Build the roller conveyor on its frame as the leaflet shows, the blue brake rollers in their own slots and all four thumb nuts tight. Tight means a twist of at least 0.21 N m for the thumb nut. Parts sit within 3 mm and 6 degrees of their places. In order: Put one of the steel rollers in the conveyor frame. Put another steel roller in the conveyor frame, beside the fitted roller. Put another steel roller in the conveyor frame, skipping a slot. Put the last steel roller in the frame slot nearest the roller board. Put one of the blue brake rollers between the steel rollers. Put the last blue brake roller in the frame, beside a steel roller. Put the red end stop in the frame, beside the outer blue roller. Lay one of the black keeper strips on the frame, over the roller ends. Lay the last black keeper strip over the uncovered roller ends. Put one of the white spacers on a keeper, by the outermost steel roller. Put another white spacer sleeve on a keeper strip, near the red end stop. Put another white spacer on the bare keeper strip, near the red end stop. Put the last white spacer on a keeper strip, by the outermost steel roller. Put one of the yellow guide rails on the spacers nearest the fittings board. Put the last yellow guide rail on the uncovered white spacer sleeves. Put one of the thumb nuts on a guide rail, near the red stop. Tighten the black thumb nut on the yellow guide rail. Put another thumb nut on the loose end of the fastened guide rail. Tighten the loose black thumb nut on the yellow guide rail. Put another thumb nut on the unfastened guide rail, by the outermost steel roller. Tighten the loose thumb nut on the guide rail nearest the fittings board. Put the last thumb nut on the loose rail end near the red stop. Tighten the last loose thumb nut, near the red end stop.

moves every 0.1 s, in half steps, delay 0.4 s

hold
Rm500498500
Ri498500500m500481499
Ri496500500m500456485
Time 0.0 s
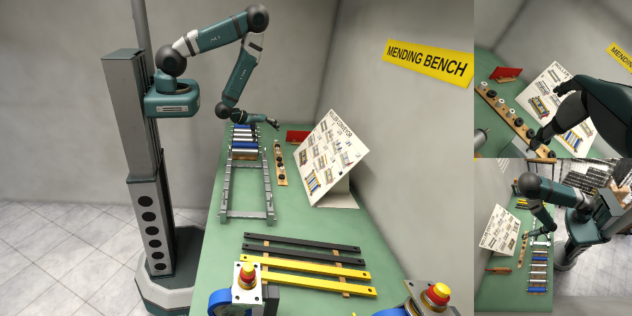C531 R536621503547588511587452512096t515488623i521606624m504606625e517505495

Ri495500500m501445462
Rm502460457
Ri498500500m502483470
hold
Rm500499494
Rm500500495
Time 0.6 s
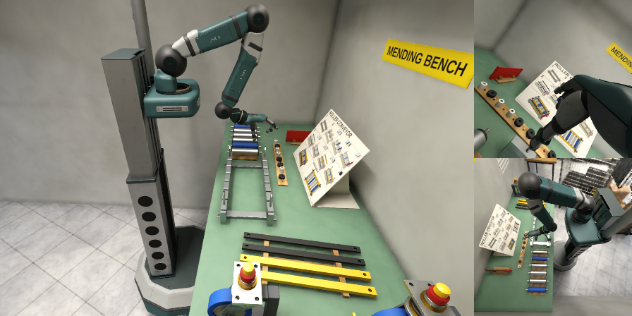C531 R536621503547588511587452512080t515488623i517606624m504560608e517505495

B500500503
B501500509
B503500520
B504500530
B505500540
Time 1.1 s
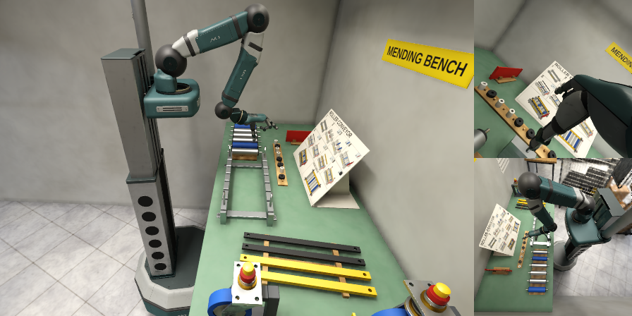C531 R536621503547588511587452512072t515488623i516605624m506543575e517505495

R499500501 B506500548
R499500501 B507500557
B508500564
B509501571
B510501576
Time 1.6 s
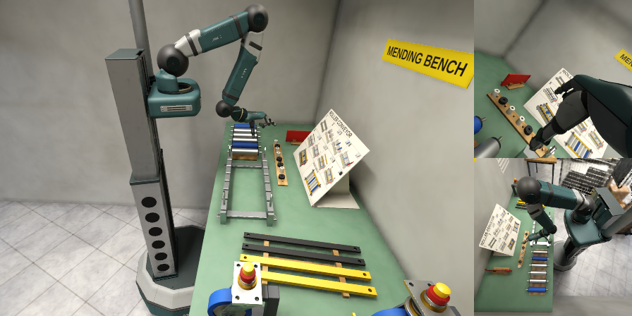C531 R535621514545588516585452520072t515488623i516605624m506543574e517505502

B510501579
R499500501 B510501582
B511501584
R499498501500500500500 B511501585
B511501584
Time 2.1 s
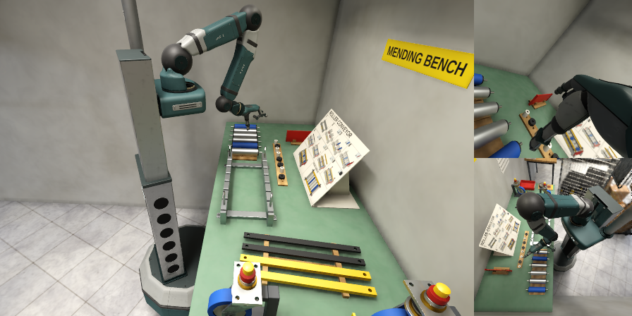C531 R528621541540588527578452541072t515488623i516605624m506543574e513505524

R500500500 B510501583
B510501579
B510501574
B509501569
B508501563
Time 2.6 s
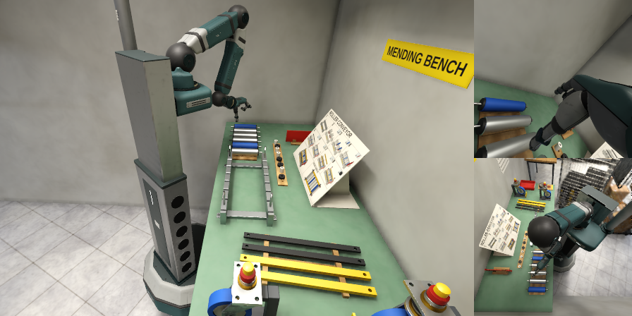C531 R512621568531588536564452560072t515488623i516606624m506543574e501505550

B507501556
B506500547
R503500500 B504500538
B503500528
B503500519
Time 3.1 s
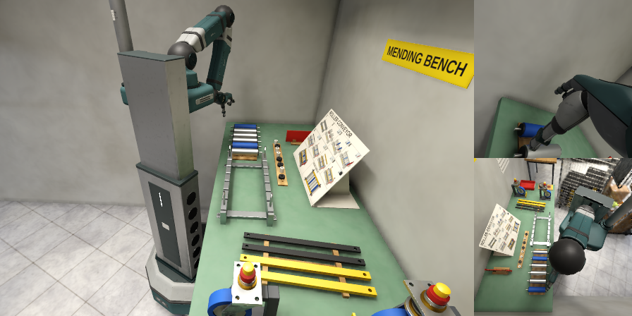C531 R490621589521588543546452575072t515488623i516606624m506543574e484505569

B501500509
B496500507
R501500499 B486500512
B474500524
B463499536
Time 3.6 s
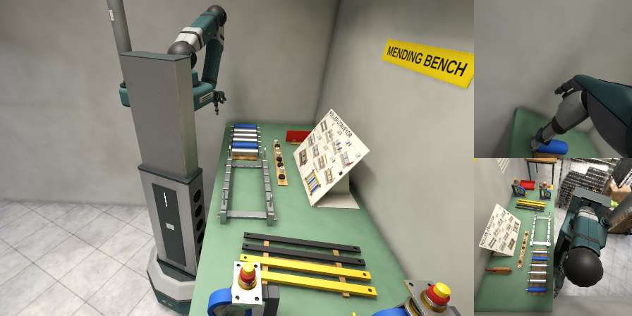C531 R478621597515588546536452580072t515488623i516606624m506543574e475505576

R496496496 B453498547
B444497554
B438497558
B433496561
R500500497 B431496564
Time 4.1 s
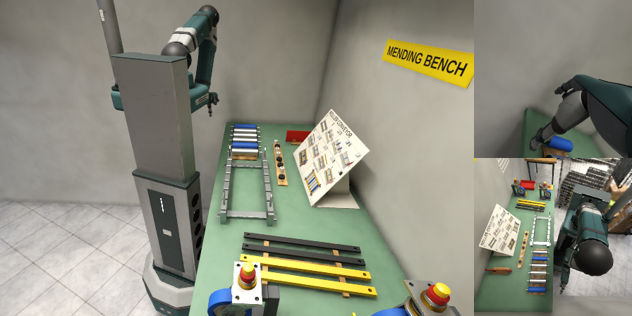C531 R468621590512588546531452582072t515488623i516606624m506543574e466505569

B431496564
R500500500 B433496562
B437496558
B443497552
B451498544
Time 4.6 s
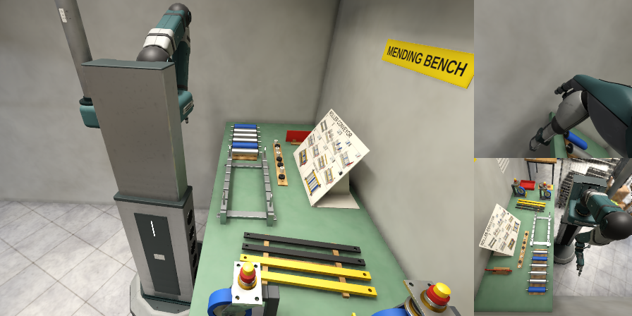C531 R433621560501588548511452587072t515488623i516606624m506543574e439505542

B461498536
B472499527
R501502504 B483499515
hold
hold
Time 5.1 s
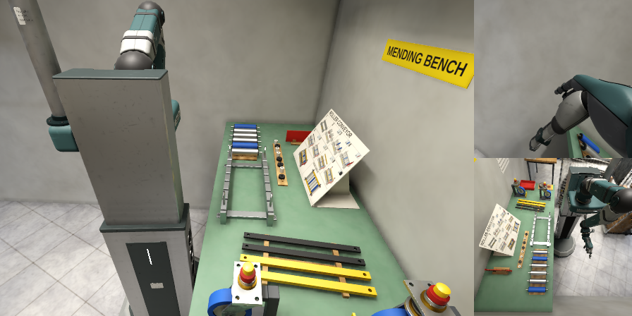C531 R411621528492588547494452588072t515488623i516606624m506543574e418505511

hold
R500500500
hold
hold
hold
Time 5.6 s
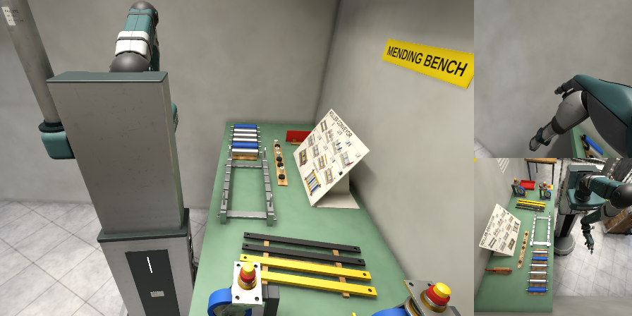C531 R407621522490588547491452587072t515488623i516606624m506543574e414505503

B500500500
R500506500
R500518500e500518500
R500534500e501532499
R500546500e500546500
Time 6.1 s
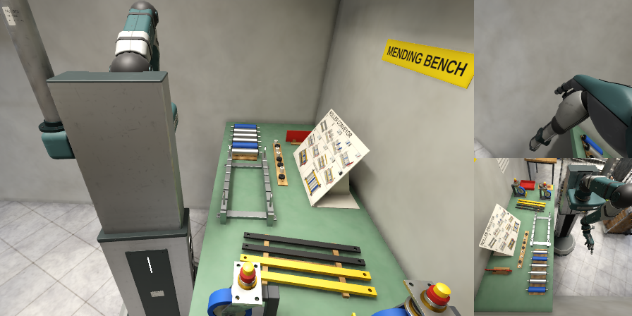C531 R407621522490588547491452587072t515488623i516606624m506543574e414505503

R500554500e500558506
R500552500e500554506
R500544500e500546500
R500542500e501542499
R501544499e500544500
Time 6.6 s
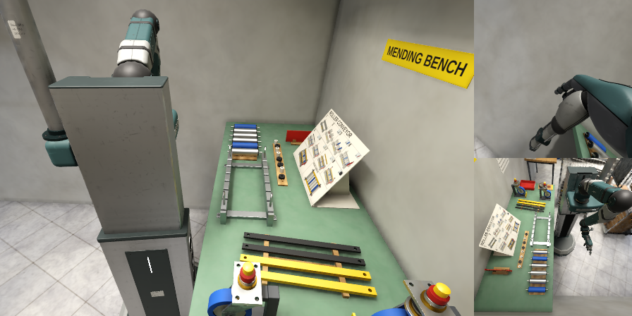C531 R407629522490588547491452587072t515488623i516606624m506543574e414512503

R500542500e501542499
R500542500e500542500
R500540500e500540500
R500536500e501536499
R501526501e502524493
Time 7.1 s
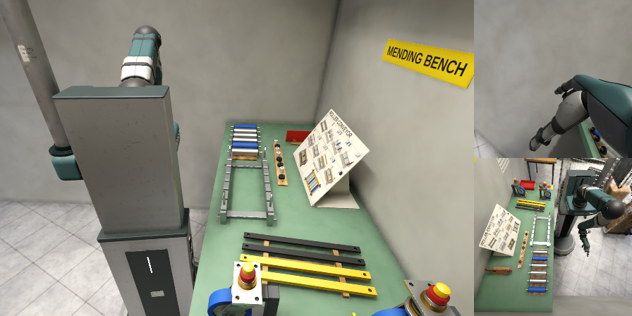C531 R407640522490588547491452587072t515488623i516606624m506543574e414525504

hold
hold
hold
hold
R500502500
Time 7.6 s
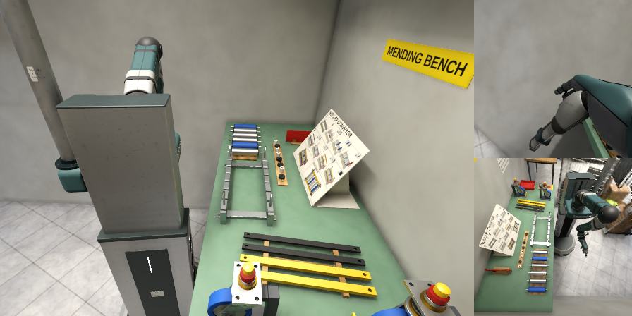C531 R407650522490588547491452587072t515488623i516606624m506543574e414534503

R503502500t500505501i500495501
R511502506497506506500t500512501i500489501
R521500510491514511500t500514501i500486501
R532498516487520518500t500513500i500487500
R539498518485524519500t500512500i500487500
R545496518485526522500t500512500i500487500
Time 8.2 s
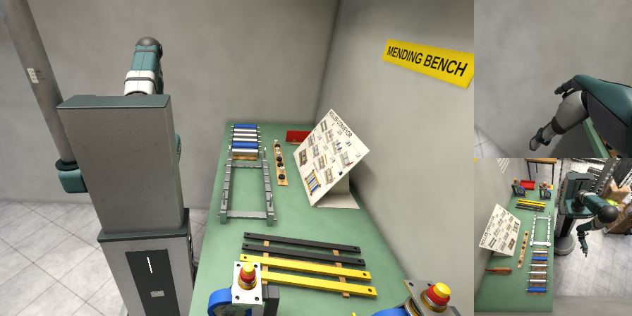C531 R407650522490588547491452587070t515489623i516604624m506543574e415534503

R545494515485528522500t500504500i500497500
R548490512485528522500t500513499i500488499m500500498
R548490510485528522500t500503500i500496500m500501500
R549488505485530522500t500503500m500500501
R548486501485530522500t500505500i500494500m500500501
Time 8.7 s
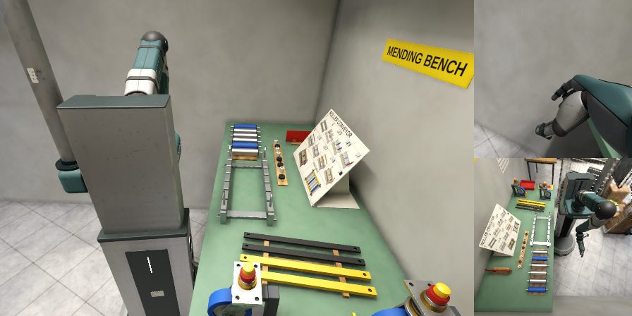C531 R415650526484590540513462592038t515510624i516582625m506543574e422528500

R548484498485530519500t501516497i501484497m500500497
R548484498485530519500t499500500i500502500m500500499
R548484498487530521500t499495501i499508501m500500501
R548484498487530521500
R550484497487530518500
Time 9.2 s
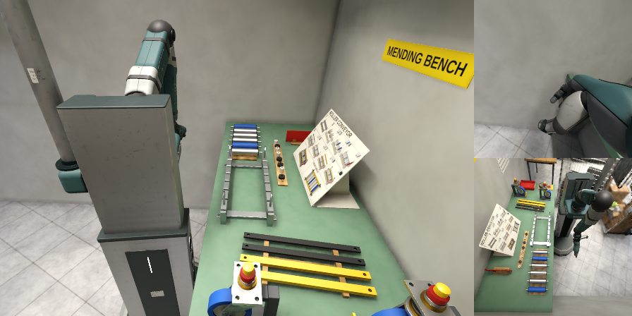C531 R425648528476591533540478589028t515517624i516575625m506544574e431518494

R550484494487532518500
R550484494488532520500t501499500
R548484493488532520500
R548484493487532518500
R548486493487532518500
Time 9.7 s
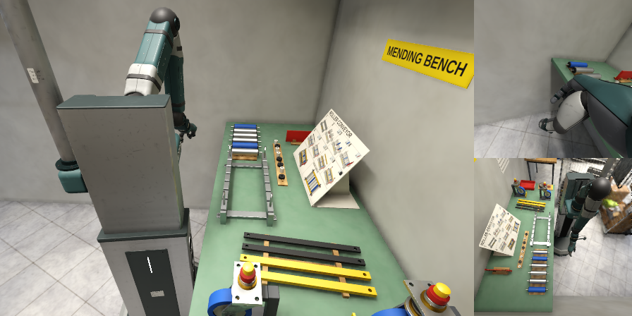C531 R436643528467590530565498576026t514519625i515575625m506544574e438509485

R548486493488532517500
R548486490488532517500
R548484490488532517500
R548484490488534517500
R547486488488534517500
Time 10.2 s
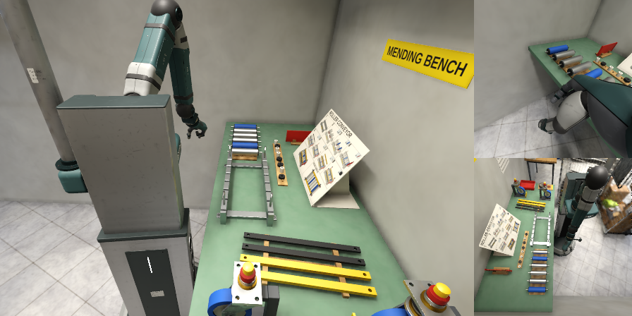C531 R449639526460586531583521551027t515518625i515576625m506544574e443503477

R547486488488534517500
R547488488488532517500
R548488487488532517500
R548490487490534515500
R548492487490534515500
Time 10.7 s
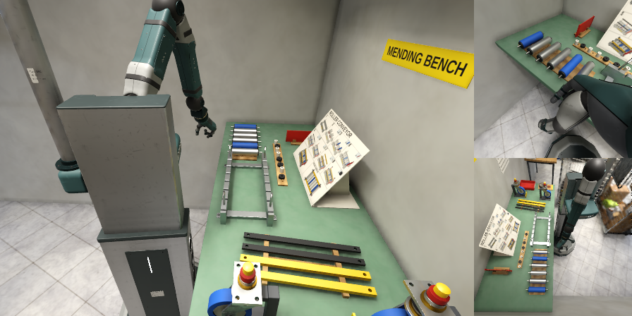C531 R460635524456583534589537525027t515518625i515576625m506544574e446499469

R550494488488534514500
R550494488487534515500
R548496487488534514500
R550498486488534514500
R550502486488534514500
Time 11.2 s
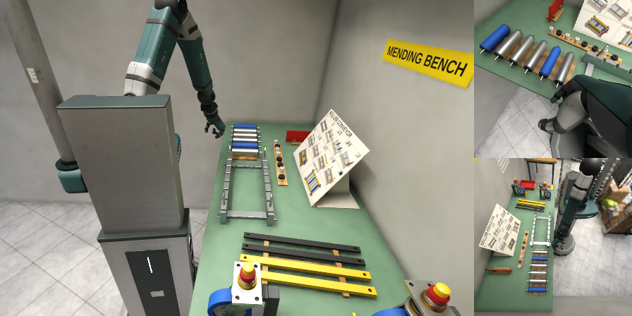C531 R472632521455580540585552491027t515518625i515576625m506544574e450497465

R550504488488534514500
R551506490488534514500
R551506487487536512500
R551508487487534512500
R551512490487534512500
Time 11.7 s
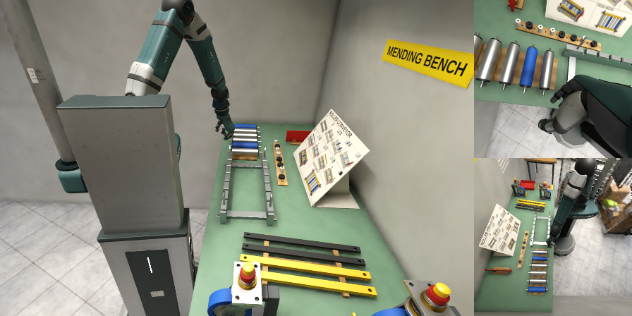C531 R484631519458579544572559463027t515518625i515576625m506544574e455499465

R553514491488534511500
R551516490487534510500
R548518490486536511500
R545518493486534511500
R543520495484534510500
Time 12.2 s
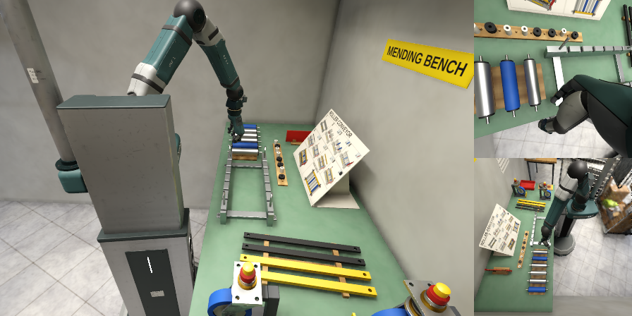C531 R499633516464580548546560435027t515518625i515576625m506544574e464505467

R535520497484532510500
R527518499484528510500
R517516503486524508500
R510516504487522504500
R506516506489518503500
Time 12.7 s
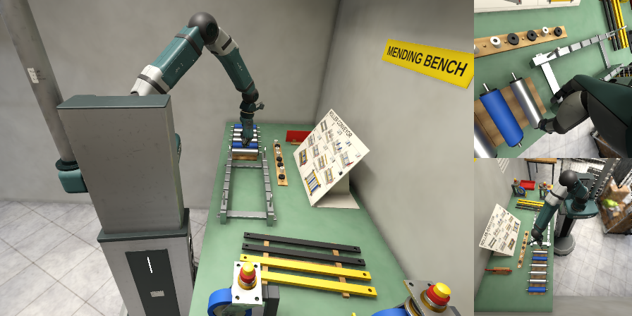C531 R510637514470583548520554419027t515518625i515576625m506544574e474514470

R503512506490514504500
R500508506491510503500
R499506501496506501500
hold
hold
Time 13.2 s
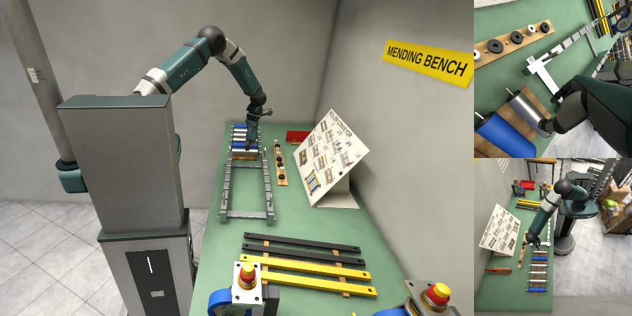C531 R516642514475587543497544410027t515518625i515576625m506544574e479523474

hold
hold
hold
hold
R500520514500498500500
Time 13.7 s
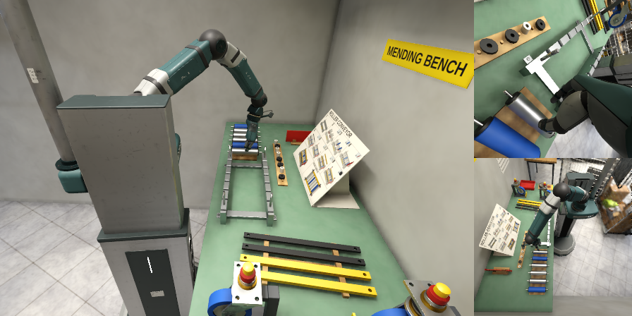C531 R516644514477588540490539409027t515518625i515576625m506544574e480525475

R499542525500494500500
R497548525500494500500
R494540520500496500500
R491530514501496499500
R494524511t500506500i500495500
R496516507500498500500
Rt500506500i500494500
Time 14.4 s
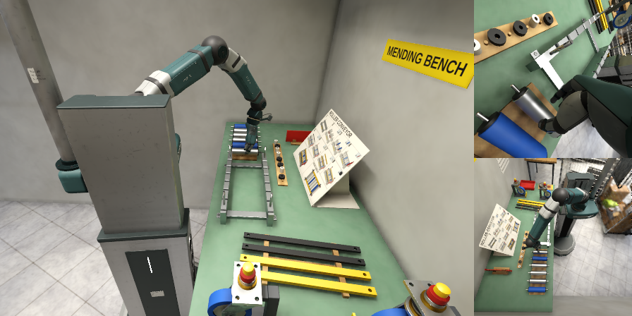C531 R516650518475588540493539408027t515518625i515576625m506544574e481531479

Rt500503499
Rt501512497i502487497m500500498
Rt502521494i503479494m500500497
Rt502523494i503476493m500500497
R500500500t502524494i503476493m500500497
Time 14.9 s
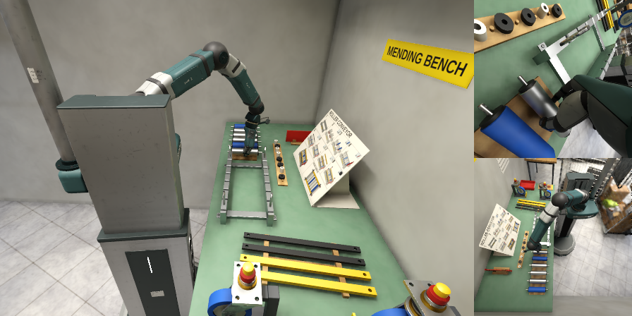C531 R514656521474588539495539408022t515522625i515573626m506544574e481535481

Rm500500497
R500498500m500500497
R500486500m500500497
R500470500
R501448499503494500500t501523493m500500497
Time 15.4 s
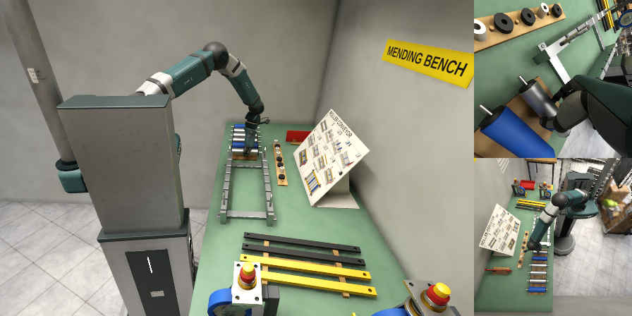C531 R514656521474588539495539408019t516523624i515571625m506544571e481535481

R501434499504488502500
R504432496507478504500m500500497
R504440493511468506500
R506446489514464506500
R507448487514462506500m500501499
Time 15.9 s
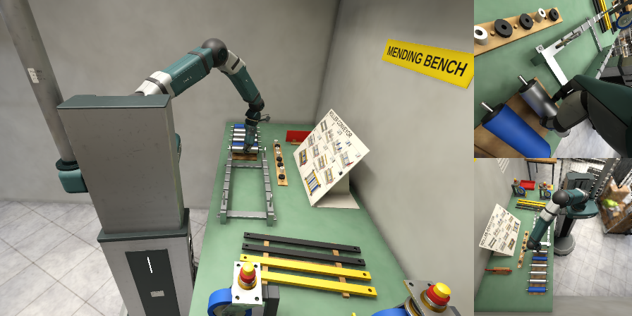C531 R514650521474588540496540408019t516523624i516571625m506544566e480531480

R506454483513462505500
R508458479513464505500
R509464475513464505500
R511468471514464503500
R511474468513464502500
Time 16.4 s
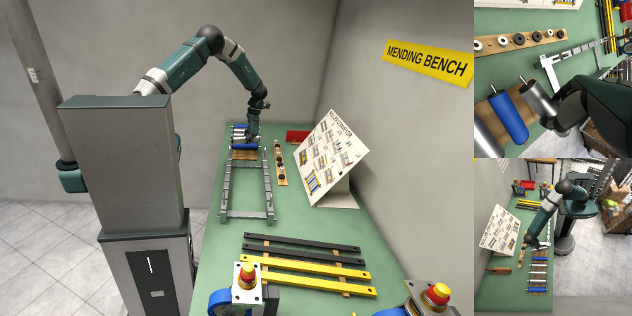C531 R515635519459583539518549415019t516524624i516571626m506544563e477521474

R511476465513464502500
R508480462513462502500
R508482462513462499500
R505486459513462499500
R504488460513462499500
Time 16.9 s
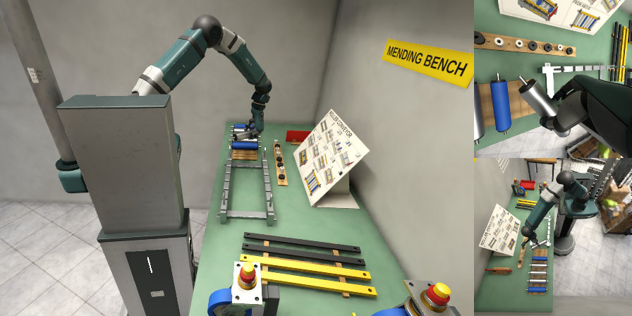C531 R517626513446577533540558429020t516524624i516571626m506545563e476514467

R502492459510462499500
R500494459510462499500
R501496458510462496500
R500498456510462496500
R495502455509462497500
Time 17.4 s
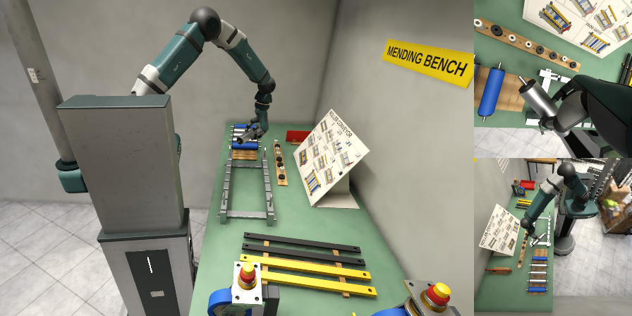C531 R519622501436574521562566456020t515524624i516571626m506545563e475508460

R494504453507462496500
R494506453507462496500
R494508453506460494500
R493510452506460494500
R493510452506462494500
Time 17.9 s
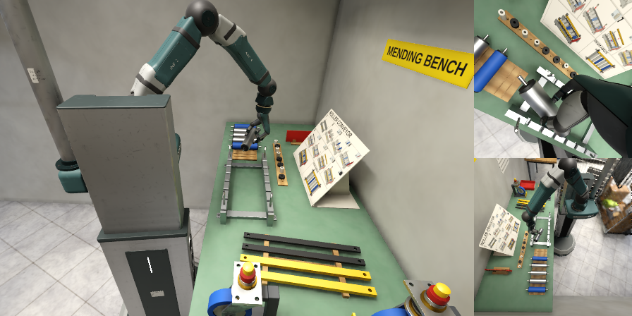C531 R519621489433574504573566486020t515524624i516571626m506545563e474504454

R491510450504462493500
R490510452504462493500
R491510450503460494500t503523494
R493512452502460493500
R493512452502462493500
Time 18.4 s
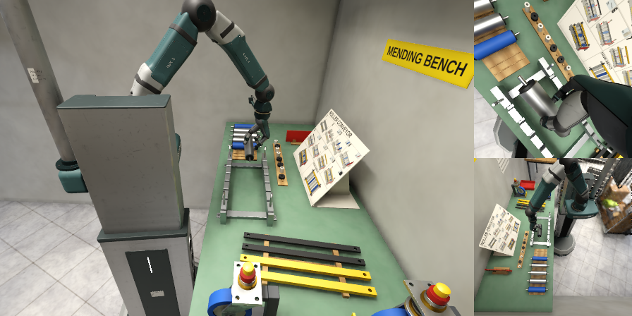C531 R517624476439578486576563516020t515524624i516571626m506545563e473501448

R493510452502462493500
R491510450499462493500
R493510449499460493500
R494510450497460491500
R494510450497462491500
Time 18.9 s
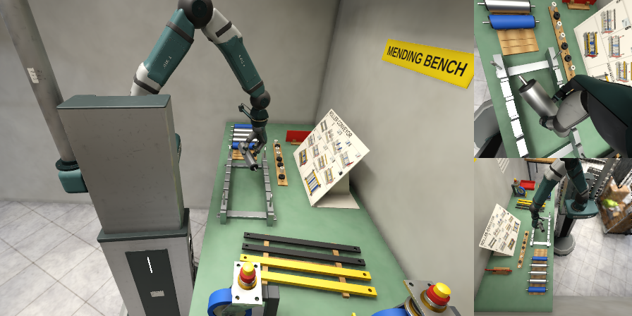C531 R516627464450581470570558541020t516524624i516571626m506545563e471499443

R494512450497462491500
R494512450496462493500
R495512455495462491500
R495512460495462491500
R495514466495462491500
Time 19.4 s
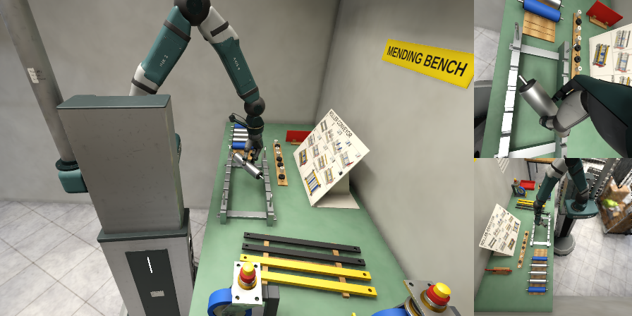C531 R515631449471584455554554565020t516524625i516571626m506545563e470497438

R495514472493464493500
R496514479493466493500
R496512484494470494500
R497510489494472494500
R497510491494474494500
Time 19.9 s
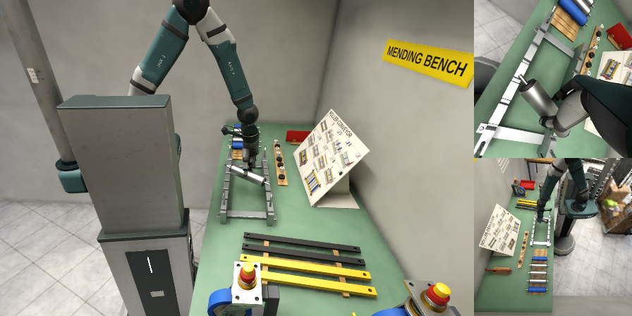C531 R514634438495584445533553578020t516524625i516571626m506545563e470497434

R496510493494476494500
R496510496496478496500
R496508498496482496500
R497506500497488497500
R500502500499494499500
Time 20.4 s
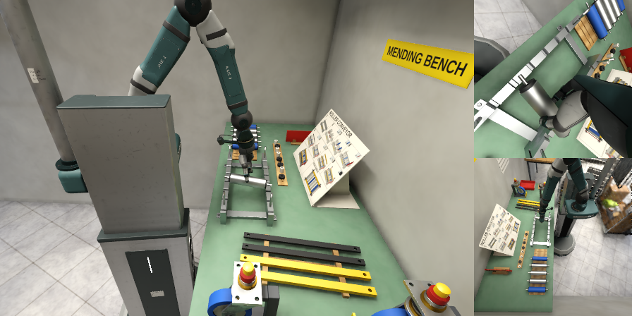C531 R514638434515581443514555582020t517524625i516571626m506545563e472497434

hold
Rt501523493
hold
hold
hold
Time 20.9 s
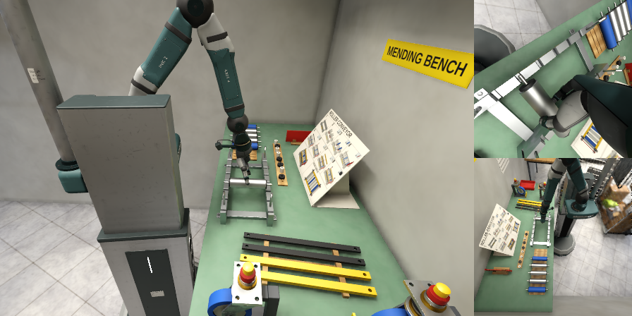C531 R514640433525578444505557582020t517524625i516571626m506545563e473498434

hold
R497510500499498499500
R496522501500496497500
R496526501
R499520501
R501512501
R501506501
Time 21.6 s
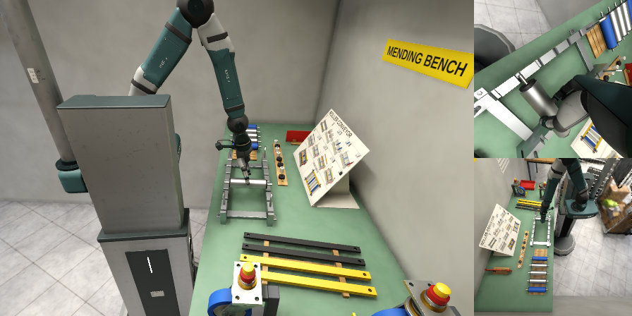C531 R514640433526578444505557582020t516524624i516571626m506545563e473499434

R499502501
R494502500
R497508500
R500514500
R503518500
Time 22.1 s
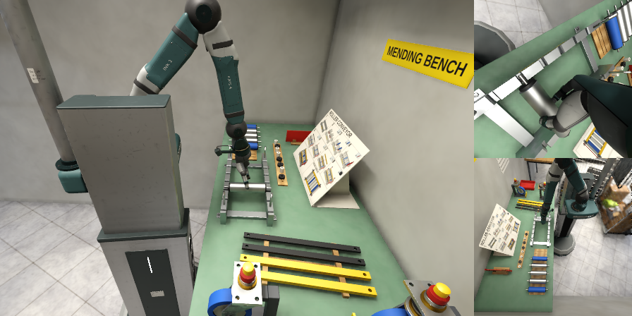C531 R514645433528578444504557582020t516524624i516571626m506545563e478502435

R500520500
R500516500
R500510500
R500504500
hold
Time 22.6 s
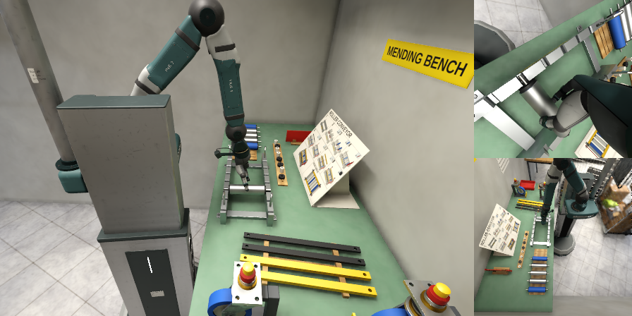C531 R514648433528578444504557582020t516524624i516571626m506545563e480504435

hold
R500502500t500512497i501487497
Rt501500500i500500501
Rt500498500i500502500
Rt500498500i500503500
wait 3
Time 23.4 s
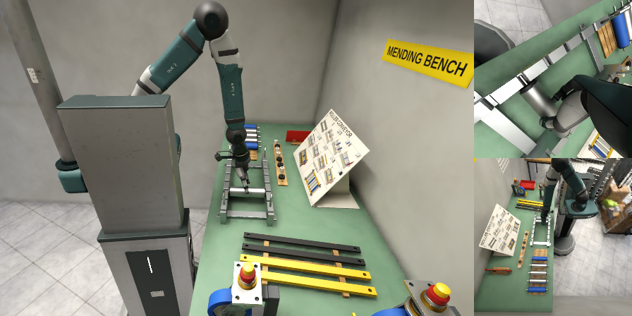C531 R514651433528578444504557582021t516522624i515572626m506545563e483506436

hold
Rt500499500i500499500m500499503
Rm500499504
R499496501m500499504
R494488508500496500500
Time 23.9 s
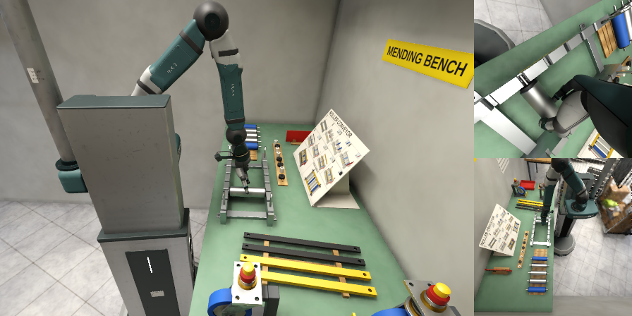C531 R514651433528578444504557582025t516520624i515575626m506545563e483506436

R490476518500494500500t500498500i500502500m500500503
R486464532m500500504
R488458548504498499500m500500505
R493464571507500499500m500500504
R501476591509502497500m500500503
